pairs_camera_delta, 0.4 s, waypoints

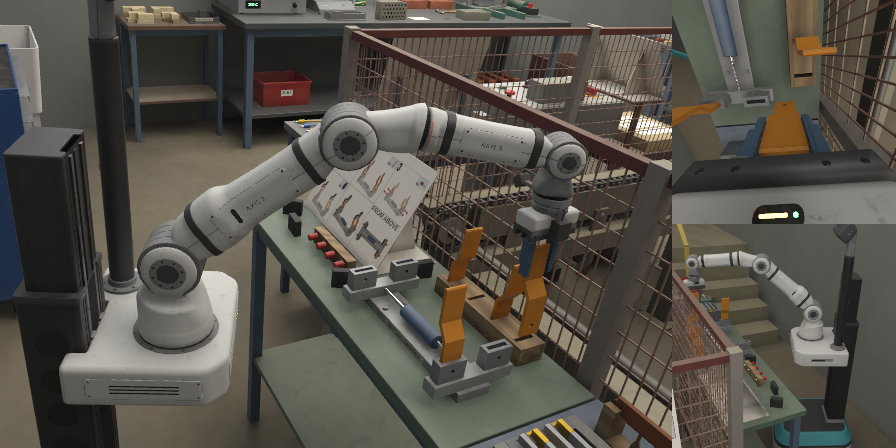R 377 81 1192, -7 90 44, 89 -15 44, 45. Base. Camera 1657, 9 -88 -46

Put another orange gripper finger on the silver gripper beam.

position x=-59 y=-7 z=-31 rotation rx=+0.0 ry=+0.0 rz=+0.1 grip=-10 | base forward=+0 left=+0 turn_left=+0.0
